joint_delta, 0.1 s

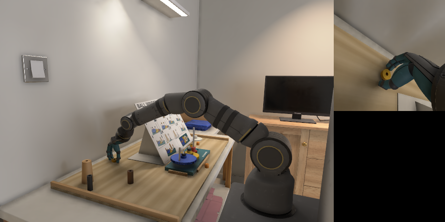R joints 4 53 -4 61 -9 29 20, 689 -79 23, 1 0 -100, 95 -32 1, 41, tips 13 13 105, 20 66 105, 5 66 105. Torso joints 439. Base. Camera 79 676 391, 42 -90 -15, -91 -42 1

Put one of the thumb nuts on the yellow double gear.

R500500500501500498500498t500503500i500497500m500497500
